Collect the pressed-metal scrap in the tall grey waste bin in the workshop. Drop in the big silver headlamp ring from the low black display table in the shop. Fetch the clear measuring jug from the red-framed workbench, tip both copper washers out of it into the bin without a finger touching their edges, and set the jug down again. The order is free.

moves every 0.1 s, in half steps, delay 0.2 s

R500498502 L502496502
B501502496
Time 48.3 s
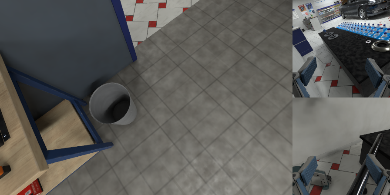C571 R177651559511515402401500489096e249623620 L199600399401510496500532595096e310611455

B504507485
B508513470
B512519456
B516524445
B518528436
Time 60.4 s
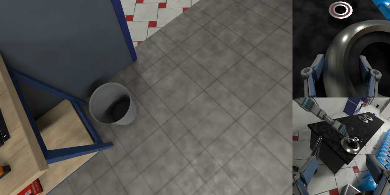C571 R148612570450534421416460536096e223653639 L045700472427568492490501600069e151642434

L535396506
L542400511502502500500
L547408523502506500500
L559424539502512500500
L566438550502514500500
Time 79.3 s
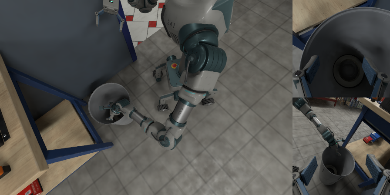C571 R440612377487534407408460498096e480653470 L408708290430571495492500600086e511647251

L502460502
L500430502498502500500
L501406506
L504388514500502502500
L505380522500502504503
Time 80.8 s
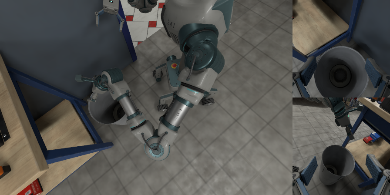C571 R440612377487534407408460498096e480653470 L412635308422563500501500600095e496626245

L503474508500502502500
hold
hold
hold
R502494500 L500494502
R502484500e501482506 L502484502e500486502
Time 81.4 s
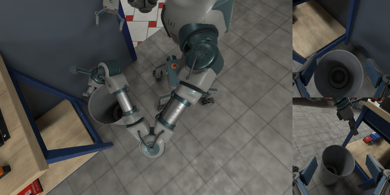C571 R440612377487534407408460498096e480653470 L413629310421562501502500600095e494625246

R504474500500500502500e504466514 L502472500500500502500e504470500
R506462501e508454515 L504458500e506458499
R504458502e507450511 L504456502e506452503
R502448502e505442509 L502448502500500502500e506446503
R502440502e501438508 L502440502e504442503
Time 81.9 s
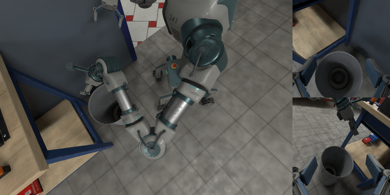C571 R440606377486534407409459498096e480646473 L412622310421561501502500600095e494619246

R502448500500500502500e505444505 L502446500e507446505
R502452500e508448503 L502452500e507450505
R502454500e508450503 L502456500e509450505
R502458502e510452503 L502458500e509452505
R502458502e510452501 L502458500e507452505
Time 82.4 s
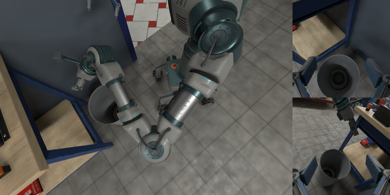C571 R440592377486534407409459498096e481630475 L413608310420560501502500600095e497604247

R502454500e506452501 L502456500e507452505
R502456500e506452499 L502454502e505452505
R502462500e508456499 L502460502e507456505
R500458500e508454499 L502460500e507456505
R500454500e506450499 L502456500e505452505
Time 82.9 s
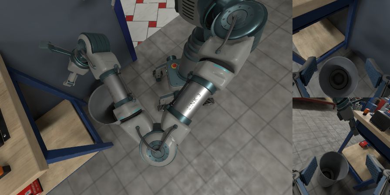C571 R440581377486534407409459498096e484615476 L413597310420560501502500600095e500588247

R502456502500500500500e506452501 L502454500e505452505
R502460502e508454501 L502458500e505456505
R502460500e506456499 L502462502500500498500e505458505
R502456500500500498500e504454498 L502458502e503454506
R502458500e506454499 L502458500e505454505
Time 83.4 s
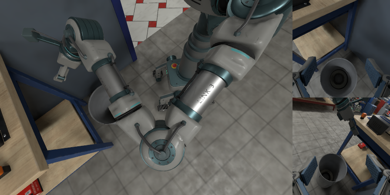C571 R440571377486534407409459498096e486604477 L413587310420560501502500600095e501578248

R502458500e506454499 L502458500e505454505
R500456502e504452500 L502456500e503454506
R500458502e504454502 L502458500e503456506
R500464500e506456501 L502464502e503460506
R502470500e508460501 L502470502e505460505
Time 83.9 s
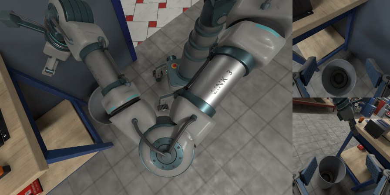C571 R440559377487534407408460498096e488589477 L412575310421561501501500600095e503563249

R502480500e508470501 L502480500500500498500e502470504
Re502484500 Le500486504
R500496500500500498500
hold
hold
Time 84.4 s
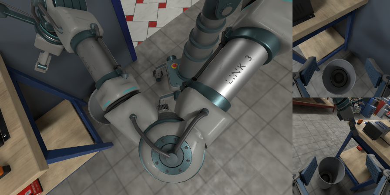C571 R440555377487534407408460498096e490582478 L412572310421562501501500600095e504557250

hold
hold
B500503503
B501510509
B502519517
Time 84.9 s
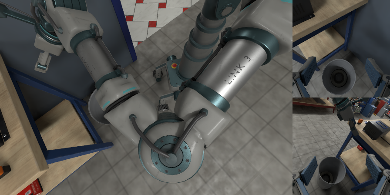C571 R439555377487534407408461498096e489582478 L412571310421562501501500600095e504557250

B502529525
B503538533
R506494485 B503546540
B503552547
B503557552
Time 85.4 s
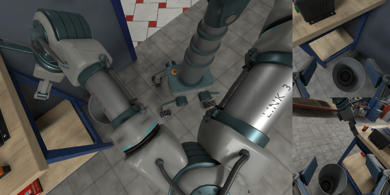C571 R441555348497534406409461488096e479582452 L421571278422562492491501600095e520556227

B503561556
B503565560
B503568563
B503570564
B503570564
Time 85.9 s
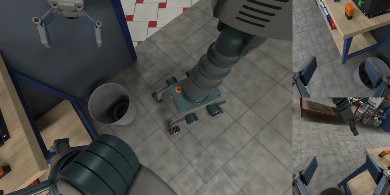C571 R451555296515534407413461471096e470582412 L445571224425562478472500596095e548556196

B503569563
B503567561
B503563557
B503558553
B502551547
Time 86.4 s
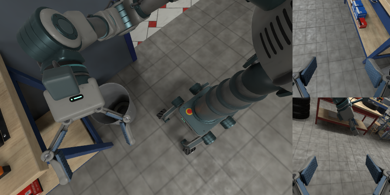C571 R478555236536534413422461452096e469582354 L488572165432562461451500587095e594556162

B502544541
B502537534
B502528526
B502520518
B501511510
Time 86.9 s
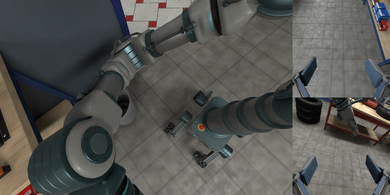C571 R504555201549535420430461440096e476582314 L525572132438562451438500578095e631556145

B502503504
B505500504
B510501508
B515503512
B521504516
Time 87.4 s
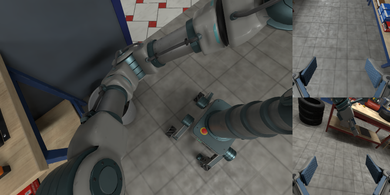C571 R507555195552534422432460438096e478582304 L531571127440562449435501576095e639556142

B526505521
B531506526
L502498500 B536506530
B540506533
B544507537
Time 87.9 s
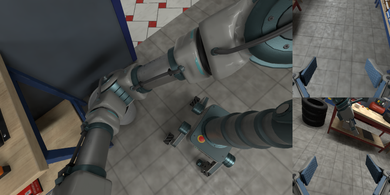C571 R506555175558534426437460433096e470582284 L536571109445562444429501571095e643556134

B549509542
B553510544
B557511547
B560511550
B563512553
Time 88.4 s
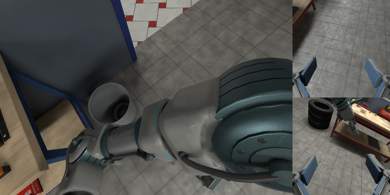C571 R509555135570534437450461423096e454582233 L549571075455562435418501558095e651556117

B565513555
B567514556
B570514558
B572514560
B573515562
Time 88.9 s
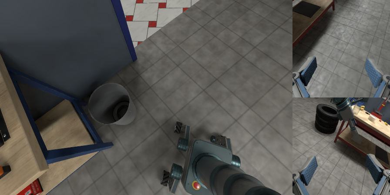C571 R520555093580534451465461415096e449582184 L571571041468562428409501542095e662556102

B572515561
B573515561
B573515561
B574515562
B572515561
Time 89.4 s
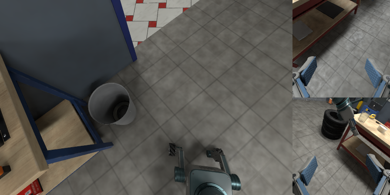C571 R548555039590534473487461409096e457582103 L610571001487562422402501517095e685556083

B570514559
B570514559
B568514557
B564513554
B562512552
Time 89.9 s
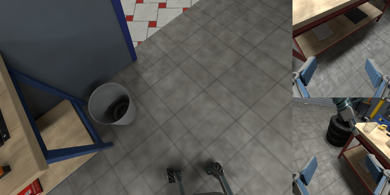C571 R584555000594534494508461408096e480582041 L652571000504562422400500495095e707556072

B560512551
B557511548
B554510545
B548509540
B545508538
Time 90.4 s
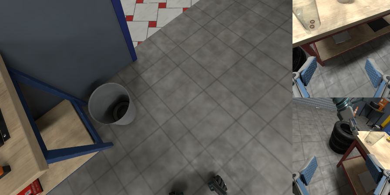C571 R616555000593534510523461411096e504582002 L688571000517562423402500478095e723556067

B541507534
B536506530
B530506526
B525505522
B521503517
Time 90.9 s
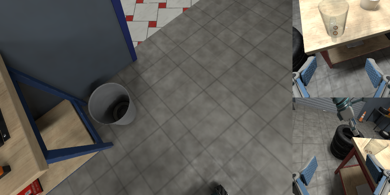C571 R644555000591534522535461415096e529582000 L716572000527562426406500466095e738556065

B516502513
B511502509
hold
hold
hold
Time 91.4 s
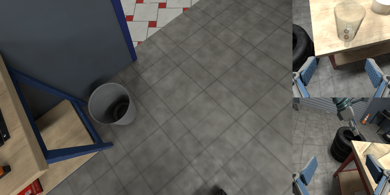C571 R655555000590534526539461417096e542582000 L728572000531562428408500461095e745556065

hold
hold
hold
hold
L499496492500500500497
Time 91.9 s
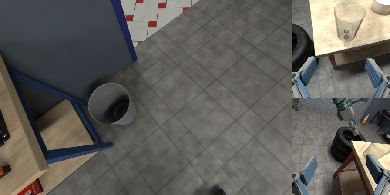C571 R655555000590534526539461417096e543582000 L727571000531562428408500461095e745556065

L501498478500502500486
L501500458502502502500
L503498441502502502482
L504496435502502500500
L503498437502502500493
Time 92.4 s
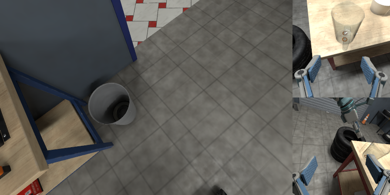C571 R655555000590534526539461417096e543582000 L728572000530563428408500462074e743556058

L500496454500502502500
L501496472
L501496488
L500496498
hold
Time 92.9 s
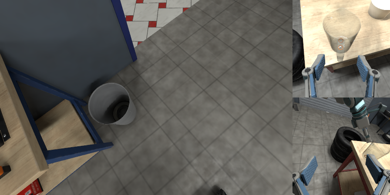C571 R655555000590534526539461417096e543582000 L729572000528564429407500463067e739556048

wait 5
L500498504
hold
hold
L498496502
L500500500500502500497
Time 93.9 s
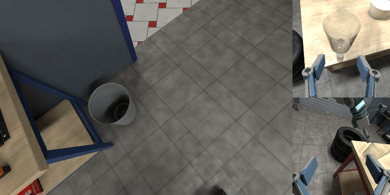C571 R655555000590534526539461417096e542582000 L729572000528564429407500463067e739556049

L501510494500502500497
L505526487502500500494
L508540479
L511546473500500500496
L511546471
L511538473
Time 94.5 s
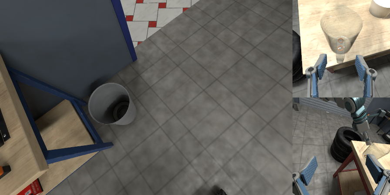C571 R655555000590534526539461417096e543582000 L730578000528565429407500464060e738558047

L509528477
L506518483500500498497
L503508490
L503502496
L500498500498500500500
